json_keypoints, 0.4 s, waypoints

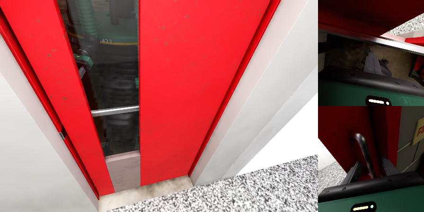R 524 -89 1222, 91 -16 -37, -17 -98 0, 60. L 349 243 1008, 16 6 -99, 34 -94 0, 0. Base. Camera 1085 335 1691, -71 -1 -70, -8 99 8
{"right": {"points": [414.6, -69.4, 1267.2, 531.3, -49.5, 1222.3, 517.3, -128.4, 1222.6]}, "left": {"points": [329.7, 236.2, 1125.7, 352.5, 233.9, 1007.5, 345.7, 252.7, 1007.5]}, "base": [0.0, 0.0, 0.000]}

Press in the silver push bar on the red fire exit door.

{"right": {"points": [388.0, -64.5, 1266.6, 504.8, -44.3, 1222.5, 491.0, -123.2, 1222.5]}, "left": {"points": [346.2, 242.8, 1124.0, 368.9, 240.4, 1005.8, 362.1, 259.2, 1005.8]}, "base": [0.0, 0.3, 0.000]}
